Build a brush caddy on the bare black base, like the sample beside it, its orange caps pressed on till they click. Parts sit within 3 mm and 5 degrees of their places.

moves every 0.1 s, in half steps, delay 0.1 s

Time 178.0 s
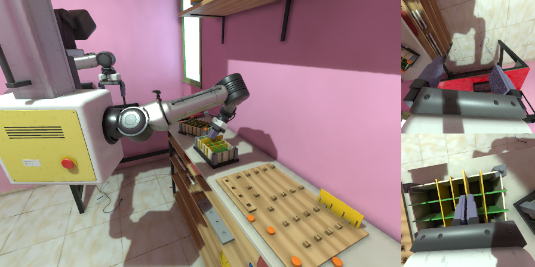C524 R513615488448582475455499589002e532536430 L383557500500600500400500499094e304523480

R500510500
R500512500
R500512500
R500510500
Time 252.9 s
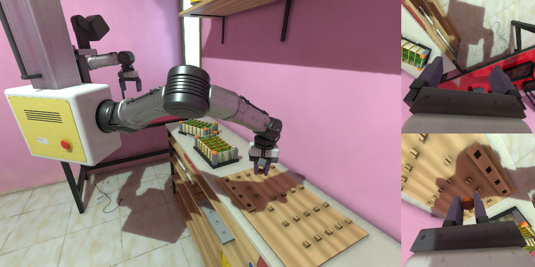C524 R556605398501600500401501515024e495522358 L396557531500600500403500524094e315523532

R481500615502504501500
R481500617500504500500
R481500617500504500500
R481500617500504500500
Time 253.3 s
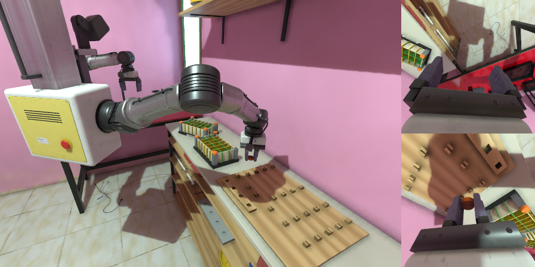C524 R552605425500600500402500518024e505524371 L396557531500600500403500524094e315523532

R481500617502504501500
R481500617502504501500
R481500615500504500500
R483504607500504500500
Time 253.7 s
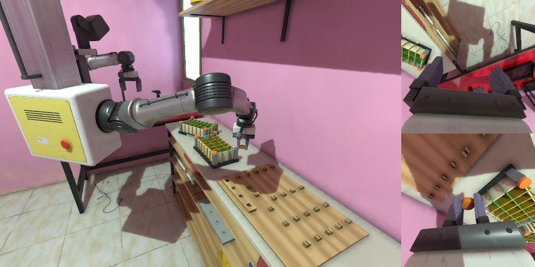C524 R548605449500600500402500521024e514532382 L396557531500600500403500524094e315523532

R485522585
R489538558
R495540528
R498528510
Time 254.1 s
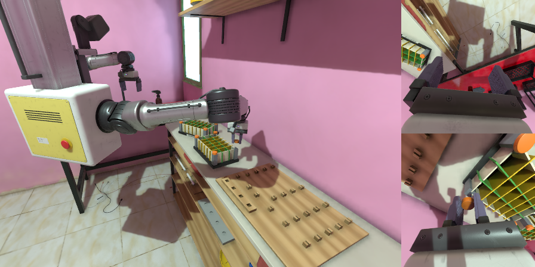C524 R545610465500600500402500522024e520542391 L396556531500600500403500524094e315523532

R500516500
hold
hold
hold
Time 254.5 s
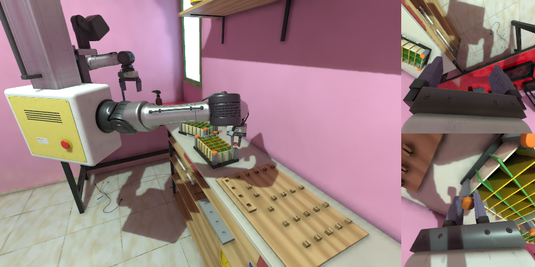C524 R545613466500600500402500522024e520543391 L396557531500600500403500524094e315523532

R500502500
R500504500
R500508500
R500510500
R500510500
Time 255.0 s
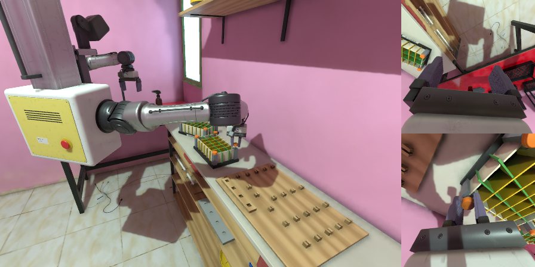C524 R545614466500600500402500522024e520543392 L396557531500600500403500524094e315523532

R500510500
R500510500
R500510500
R500510500
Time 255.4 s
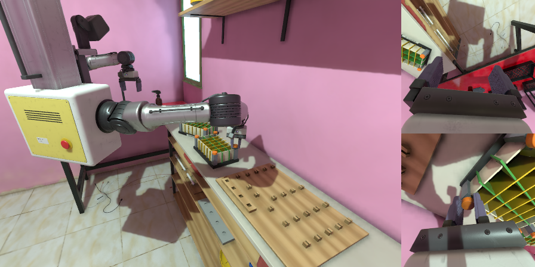C524 R545616466500600500402500522024e521544392 L396557531500600500403500524094e315523532

R500510500
R498510499
R496508499499502502500
R495512496
